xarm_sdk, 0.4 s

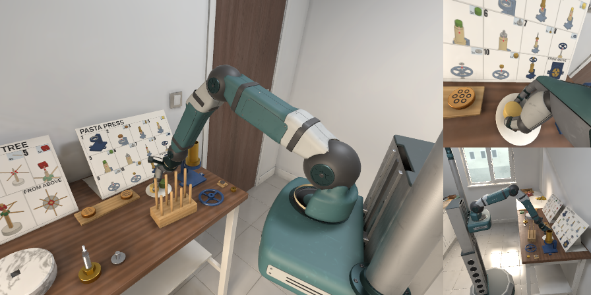R 690 -108 892, 15 38 -91, 69 -71 -18, 19, tips 15 23 124, 16 70 125, 6 44 68. Base. Camera 78 519 1528, 39 -80 -45, -88 -47 8
arm.set_servo_cartesian([689.6, -108.0, 892.1, -169.1, -21.7, 40.2])
arm.set_gripper_position(165)
arm.move_thumb(15.2, 23.1, 124.2)
arm.move_index(15.7, 69.6, 125.4)
arm.move_middle(6.0, 43.7, 68.0)
base.move(0.0, 0.0, 0.0)

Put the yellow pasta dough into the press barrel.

arm.set_servo_cartesian([681.7, -121.4, 943.3, -169.6, -21.5, 39.3])
arm.set_gripper_position(21)
arm.move_thumb(16.1, 31.2, 122.2)
arm.move_index(16.7, 61.5, 123.4)
arm.move_middle(6.0, 43.7, 65.0)
